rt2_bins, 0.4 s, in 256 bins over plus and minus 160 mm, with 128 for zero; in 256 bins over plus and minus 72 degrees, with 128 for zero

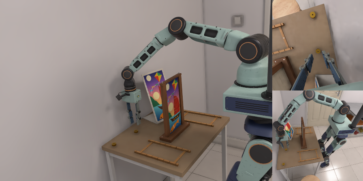R 630 104 79, -1 0 -100, 100 1 -1, 39. Base. Camera -257 1105 703, 61 -72 -32, -78 -61 -12

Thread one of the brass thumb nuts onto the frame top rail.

0 129 128 111 128 128 128 183 128 128 128
